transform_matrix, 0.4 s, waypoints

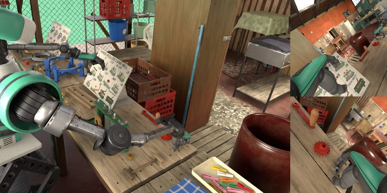R 631 -431 15, -1 -1 -100, 100 9 -1, 38, tips 15 20 124, 24 73 125, 6 74 125, -10 41 66, -21 40 59. L 594 170 255, 32 -27 -91, -70 58 -42, 65, tips 15 -7 125, 24 -87 126, 6 -87 125, -10 -40 66, -22 -39 60. Base. Camera -241 -866 840, 69 53 -49, 65 -76 8
right matrix: -0.092 0.996 -0.007 0.631 0.996 0.092 -0.006 -0.431 -0.005 -0.007 -1.000 0.015; gripper: 0.038; thumb: 0.015 0.020 0.124; index: 0.024 0.073 0.125; middle: 0.006 0.074 0.125; ring: -0.010 0.041 0.066; little: -0.021 0.040 0.059
left matrix: -0.635 -0.703 0.321 0.594 -0.773 0.575 -0.269 0.170 0.004 -0.419 -0.908 0.255; gripper: 0.065; thumb: 0.015 -0.007 0.125; index: 0.024 -0.087 0.126; middle: 0.006 -0.087 0.125; ring: -0.010 -0.040 0.066; little: -0.022 -0.039 0.060
base: 0.000 0.000 0.000

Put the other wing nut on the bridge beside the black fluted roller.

right matrix: -0.092 0.996 -0.005 0.631 0.996 0.092 -0.008 -0.432 -0.007 -0.006 -1.000 0.015; gripper: 0.030; thumb: 0.015 0.025 0.124; index: 0.024 0.068 0.125; middle: 0.006 0.070 0.125; ring: -0.010 0.041 0.065
left matrix: -0.635 -0.703 0.321 0.594 -0.773 0.575 -0.270 0.170 0.005 -0.420 -0.908 0.255; gripper: 0.066; thumb: 0.015 -0.006 0.125; little: -0.021 -0.039 0.060
base: 0.000 0.000 0.001
